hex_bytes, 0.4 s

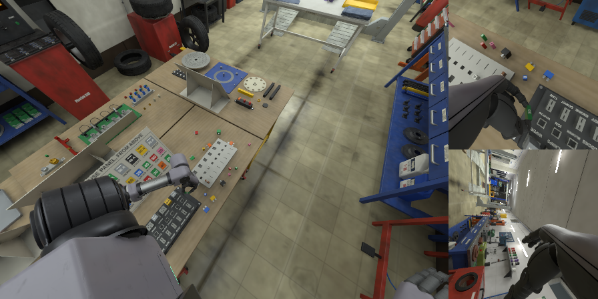R 507 494 -139, 95 30 -3, 19 -52 84, 96, tips 15 -12 123, 26 105 124, 5 106 125, -16 106 122, -40 102 103. L -204 827 201, -44 76 -47, -73 -61 -31, 11, tips 12 -29 124, 22 -65 126, 5 -45 63, -12 -43 56, -28 -41 51. Base. Camera 1763, 0 87 49, 100 0 0

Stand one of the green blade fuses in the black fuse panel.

8008008008008008000008008008008008008008008008008008008008008008009028477FF7F289BB9CFFF800800800800800800800800800800800800800800800800800800
